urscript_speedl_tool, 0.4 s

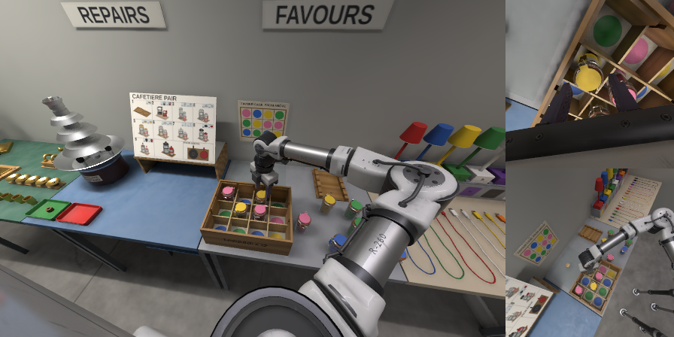R 40 528 451, -1 100 0, 59 0 -81, 54. Base. Camera 1413, 0 67 74, 100 0 0

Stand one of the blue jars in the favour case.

speedl(in_tool([0.059, 0.176, -0.051, 0.00, 0.00, 0.53]), a=5)
rq_move(122)
set_base([0.000, 0.000, 0.000])
